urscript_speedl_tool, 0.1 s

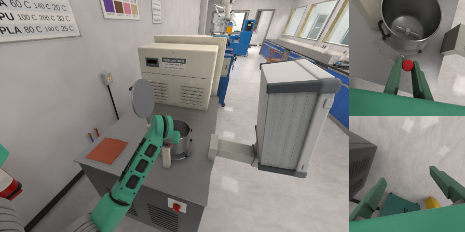R 222 574 -134, 0 100 0, 45 0 -89, 104. L -21 510 496, 11 85 52, 98 0 -20, 22. Base. Head 63 35. Camera 1547, 0 57 82, 100 0 0

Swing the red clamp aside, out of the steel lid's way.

speedl(in_tool([0.000, 0.000, 0.000, 0.00, 0.00, 0.00]), a=5) # right
rq_move(0) # right
speedl(in_tool([0.012, -0.005, 0.007, 0.34, -0.01, -0.55]), a=5) # left
rq_move(252) # left
set_base([0.000, 0.000, 0.00])
set_head([0.00, 0.00])
